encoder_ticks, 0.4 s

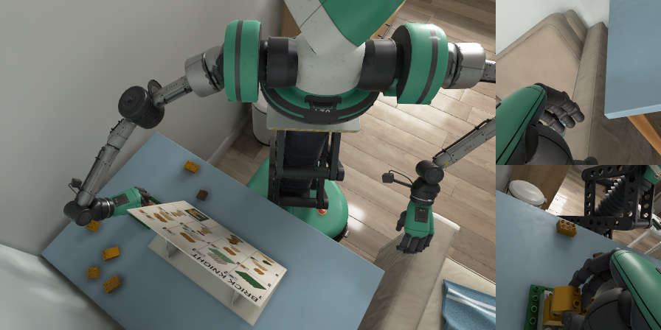R joints 26 67 -28 55 94 -113 -149, 281 -546 793, -13 5 -99, -61 78 12, 17, tips 17 29 124, 24 69 126, 5 53 118, -10 43 56, -22 42 51. L joints 47 92 -89 138 -6 -42 91, 351 271 814, 17 -3 -99, -98 9 -17, 46, tips 15 -17 124, 21 -77 125, 4 -78 125, -12 -78 122, -27 -80 109. Torso joints 265. Base. Camera 630 -123 1782, -46 -7 -89, -7 100 -4
2343,2811,1725,2679,3118,761,357,17,17,29,124,24,69,126,5,53,118,-10,43,56,-22,42,51,2581,3099,1041,3623,1981,1571,3086,46,15,-17,124,21,-77,125,4,-78,125,-12,-78,122,-27,-80,109,265,0,0,2048

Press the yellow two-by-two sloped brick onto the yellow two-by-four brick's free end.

2370,2775,1706,2626,3079,774,332,2,19,57,113,21,50,120,5,49,119,-10,43,56,-21,42,51,2584,3091,1045,3625,1996,1560,3073,46,15,-16,124,21,-78,125,4,-78,125,-12,-78,122,-27,-80,109,264,0,0,2048
